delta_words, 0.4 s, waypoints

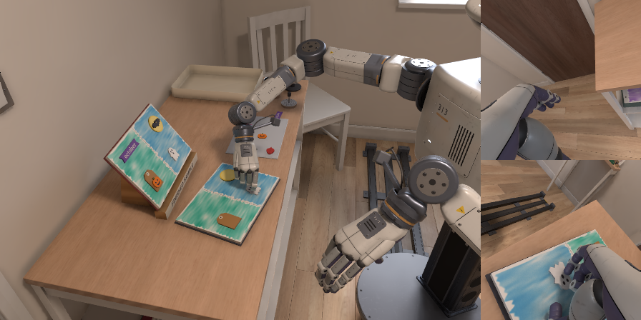R 5 793 911, 0 100 0, 8 0 -100, 27, tips 16 18 107, 16 77 108, 6 43 74, -10 41 66, -21 40 59. L 178 588 433, 0 100 0, 96 0 29, 96, tips 15 12 123, 21 -106 124, 4 -106 125, -13 -107 122, -28 -104 102. Base. Camera 813, -2 61 79, 100 4 0

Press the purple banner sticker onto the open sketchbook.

R up 4 away 3 close 5t500506500i500495500m500500500r500500499l500499501 L right 0 B500500500
